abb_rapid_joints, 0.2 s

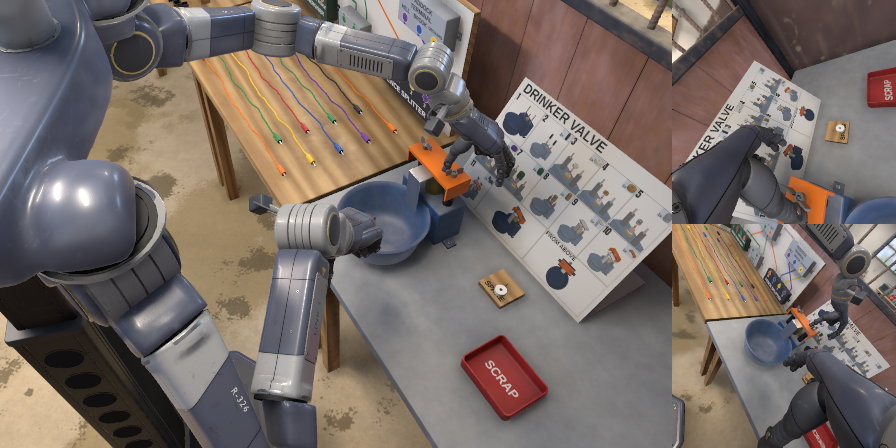R joints 56 53 -96 128 42 -73 23, 362 -62 233, 0 0 -100, 71 70 0, 96, tips 15 -12 123, 24 105 124, 6 106 125, -10 40 66, -22 39 60. L joints 25 71 -81 59 66 -51 5, 662 93 204, 0 0 -100, -86 50 0, 88, tips 14 6 124, 24 -97 126, 6 -97 126, -10 -40 66, -21 -39 59. Torso joints 718. Base. Camera 225 -578 978, 15 61 -78, 97 -24 -1
T_ROB_R: MoveAbsJ [56.2,53.3,-96.1,127.6,41.9,-72.9,23.3], vmax, fine, tool0;
T_ROB_R: g_MoveTo 96.0;
T_ROB_R: Set_thumb [15.1,-12.3,123.0];
T_ROB_R: Set_index [23.9,105.4,124.4];
T_ROB_R: Set_middle [5.9,106.3,125.3];
T_ROB_R: Set_ring [-9.7,39.6,66.4];
T_ROB_R: Set_little [-21.6,39.1,60.0];
T_ROB_L: MoveAbsJ [24.5,70.8,-81.0,59.4,66.0,-50.7,4.7], vmax, fine, tool0;
T_ROB_L: g_MoveTo 88.0;
T_ROB_L: Set_thumb [13.8,6.1,124.1];
T_ROB_L: Set_index [23.8,-96.9,125.7];
T_ROB_L: Set_middle [5.9,-96.8,125.6];
T_ROB_L: Set_ring [-9.8,-39.9,66.2];
T_ROB_L: Set_little [-21.5,-39.3,59.5];
Set_torso [718.2];
Set_base [0.0,0.0,0.0];

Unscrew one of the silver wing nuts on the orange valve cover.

T_ROB_R: Set_thumb [14.9,-12.0,123.1];
T_ROB_R: Set_index [23.1,105.6,124.2];
T_ROB_R: Set_ring [-9.8,39.7,65.7];
T_ROB_R: Set_little [-21.0,38.9,60.1];
T_ROB_L: MoveAbsJ [24.4,70.7,-81.1,59.7,65.6,-50.8,5.3], vmax, fine, tool0;
T_ROB_L: g_MoveTo 85.9;
T_ROB_L: Set_thumb [14.6,4.2,124.8];
T_ROB_L: Set_index [23.7,-97.1,125.7];
T_ROB_L: Set_middle [6.3,-97.6,125.5];
T_ROB_L: Set_ring [-9.9,-40.0,65.9];
T_ROB_L: Set_little [-21.1,-38.5,59.6];
Set_base [0.0,-0.1,0.0];
